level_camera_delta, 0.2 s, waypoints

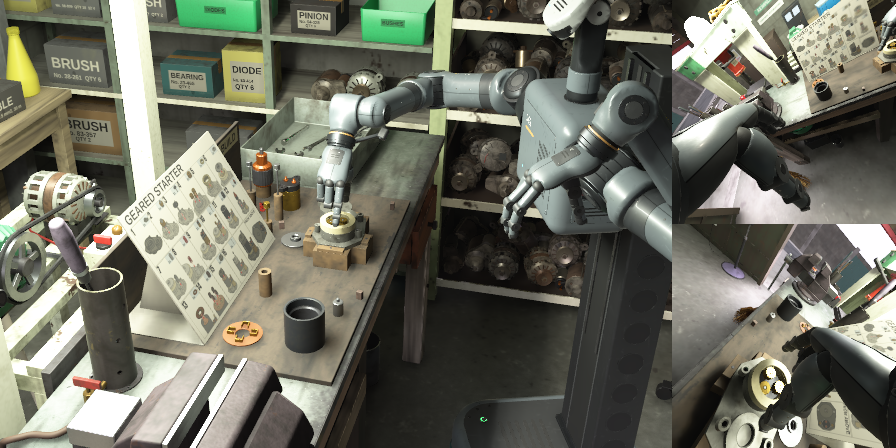R -1 918 1685, -3 100 -1, -30 -2 -95, 70, tips 17 -11 122, 29 105 124, 6 46 84, -13 40 66. L 330 672 1193, 0 100 -1, 100 0 8, 96, tips 17 13 122, 29 -106 123, 6 -107 125, -18 -107 121. Base. Camera 1848, 0 49 87, 100 1 0

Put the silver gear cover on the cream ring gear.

R500500500500500500501t500499500i500500500m500498491r500500500 L500500500
